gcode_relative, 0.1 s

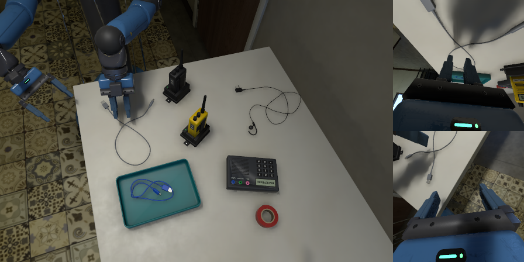R 453 -130 48, 43 58 -69, 73 -67 -12, 94. L 516 71 62, 50 -3 -86, 4 100 -1, 28. Camera 978 164 775, -45 16 -88, 18 98 8

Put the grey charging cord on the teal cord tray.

T2 G91 G1 X-0.2 Y0.3 Z0.5
